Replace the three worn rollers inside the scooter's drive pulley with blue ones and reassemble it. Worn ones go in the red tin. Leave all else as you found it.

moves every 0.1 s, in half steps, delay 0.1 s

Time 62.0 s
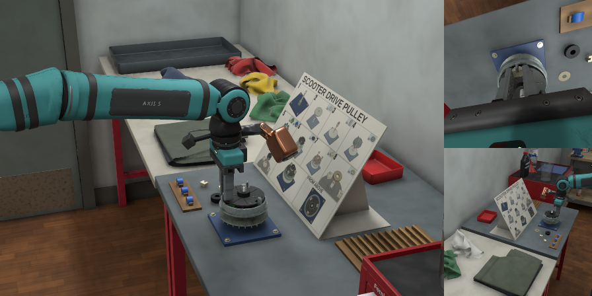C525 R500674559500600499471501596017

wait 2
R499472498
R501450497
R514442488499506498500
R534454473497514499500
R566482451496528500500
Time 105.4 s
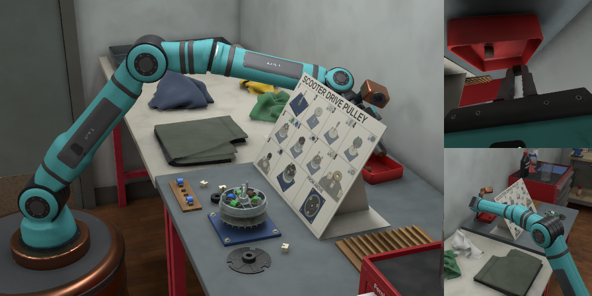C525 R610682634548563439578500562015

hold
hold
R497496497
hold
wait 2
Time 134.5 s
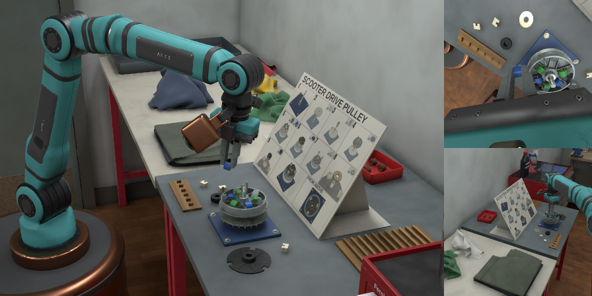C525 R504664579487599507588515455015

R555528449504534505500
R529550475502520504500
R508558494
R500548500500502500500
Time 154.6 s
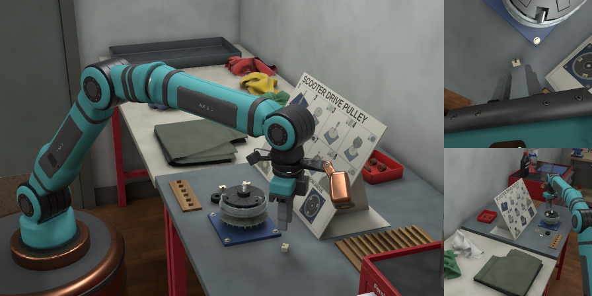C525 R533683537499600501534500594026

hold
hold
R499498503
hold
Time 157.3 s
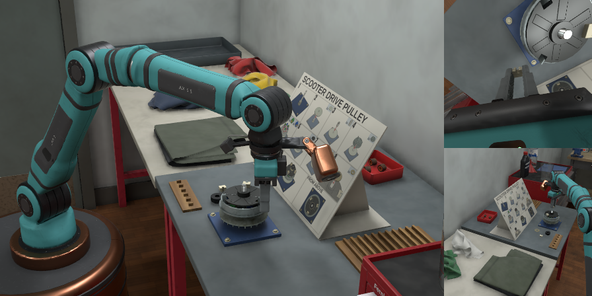C525 R519671545500600500500500600017

R399468581501448502500
R420496568501460502500
R451518542501476502500
R477526523
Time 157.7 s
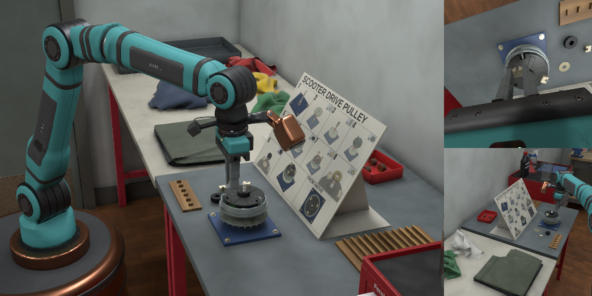C525 R502666558500600500470500595017

R492520508
hold
hold
hold
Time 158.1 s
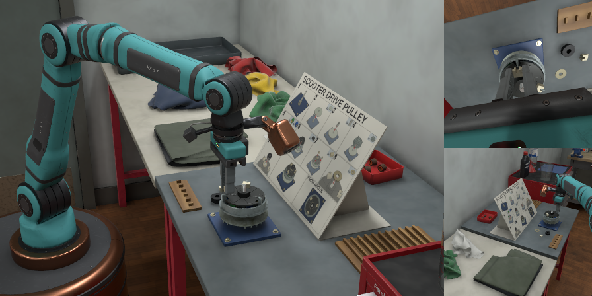C525 R501669559499600500468500595017

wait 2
R499502503
R497504503
R497508503
R496508502
R496508502
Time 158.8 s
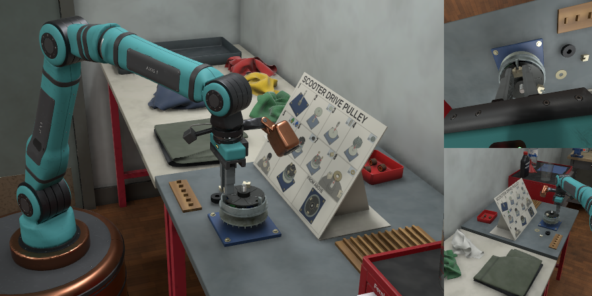C525 R501671559499600500468500595017

R496508500
R497508499
R498508501
R498508501
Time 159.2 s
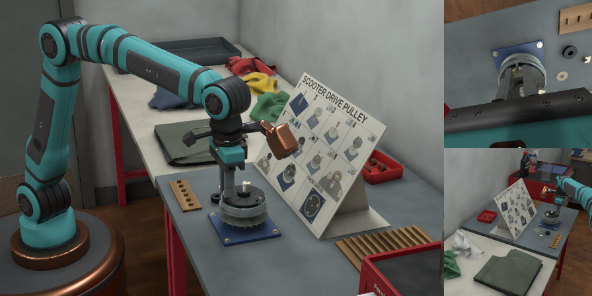C525 R500672559499600500468500595017

R499506503
hold
R499500503
hold
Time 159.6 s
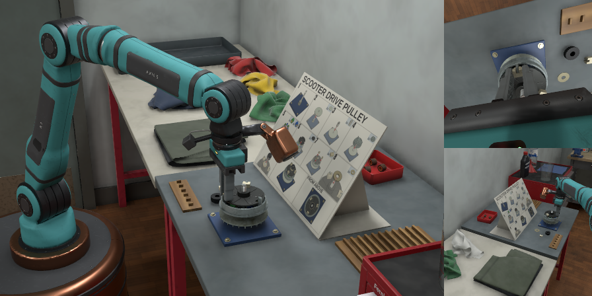C525 R500674559499600500468500595017

hold
R499498503500500500510
R499498503500500500509
hold
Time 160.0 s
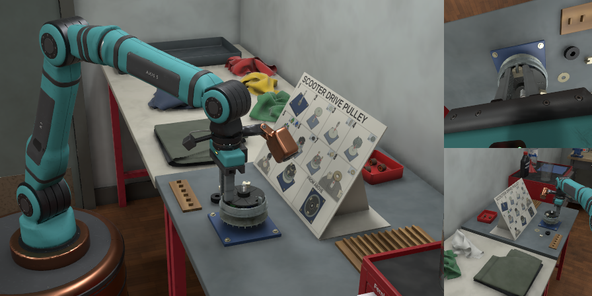C525 R500674559499600500468500595027

hold
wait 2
R499472503
R499450507500504500500
R496444528500524496500
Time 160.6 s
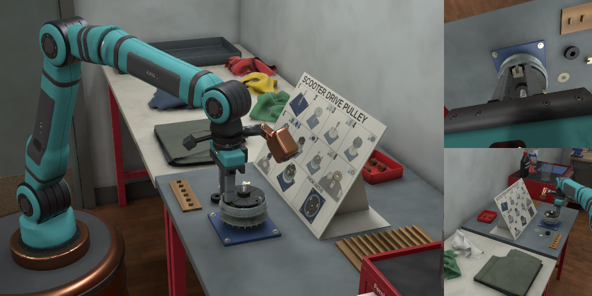C525 R501674559499600500468499595026

R496460552501546493500
R496482573501566491500
R498498583500574489500
R498510588499580487500
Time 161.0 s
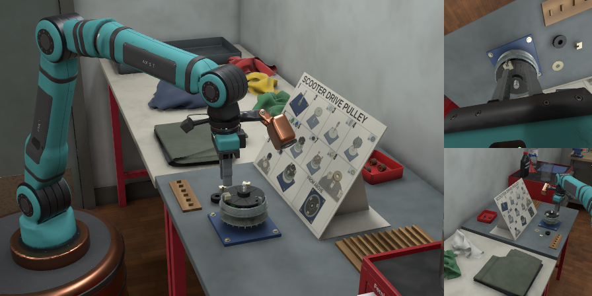C525 R500667565503600501489500599026

R496514588497580488500
R496514588497582488500
R495514587495582489500
R495512587494582490500
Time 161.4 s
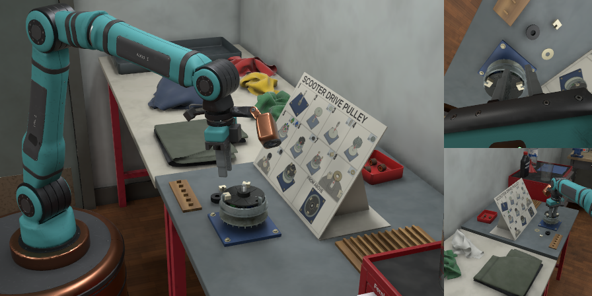C525 R500669580509600497536500593026

R494512585492580490500
R494514585492580492500
R493522583491580493500
R493544577491572495500
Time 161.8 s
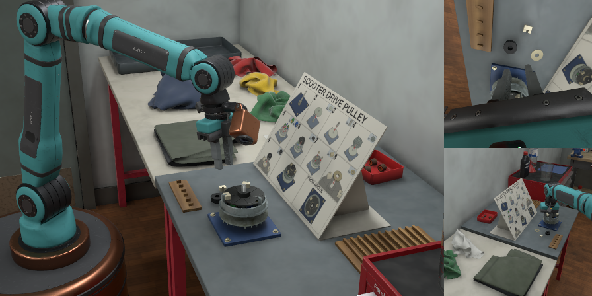C525 R499672595511599488576500565026

R493568566492562497500
R494578544495540498500
R496568521
R497542508500506500500
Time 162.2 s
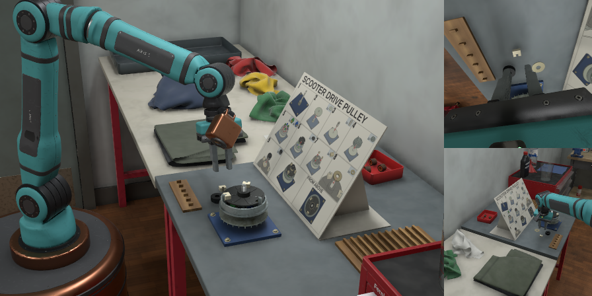C525 R498682606507598479595500532026

hold
hold
hold
R498516501
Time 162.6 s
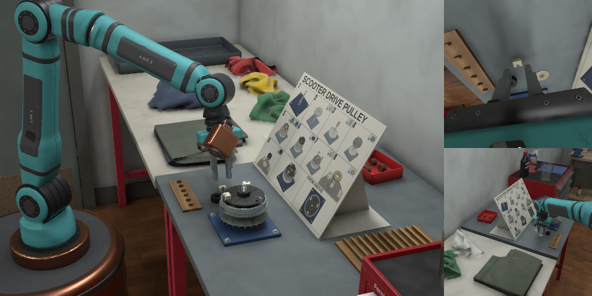C525 R498687607506598479596500529026

R499532503
R499540503
R499532503
R498518501
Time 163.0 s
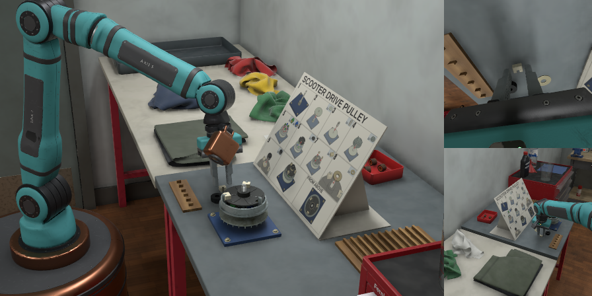C525 R498693607506598479596500530026

hold
hold
R498498501500500500474
hold
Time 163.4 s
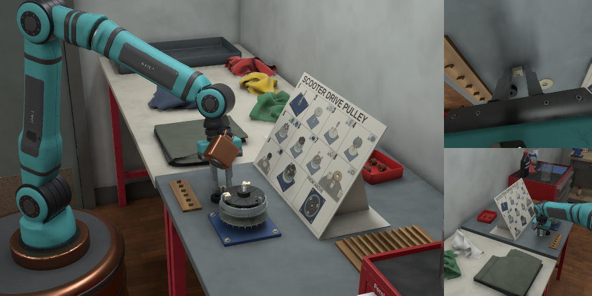C525 R498694607506598479596500530026

hold
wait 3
R500468500
R503438492500498500500
R511404469499490498500
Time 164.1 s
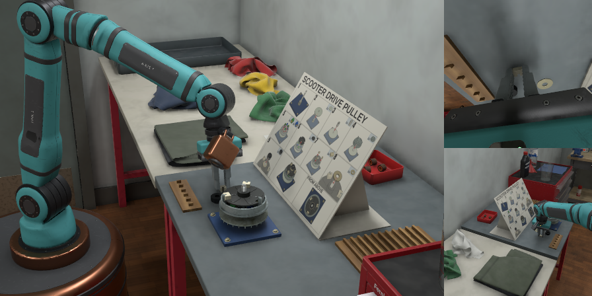C525 R498694607506598479596500530017

R523394441500480500500
R537400407500468500500
R548416382500462500500
R553432367500458500500
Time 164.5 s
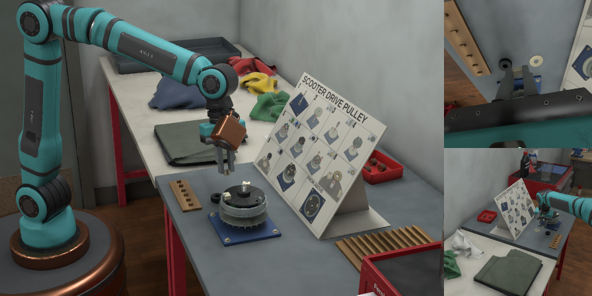C525 R502677598508598480592500539017

R552442361499456498500
R553450357499456498500
R550460360499458498500
R544480377497464499500
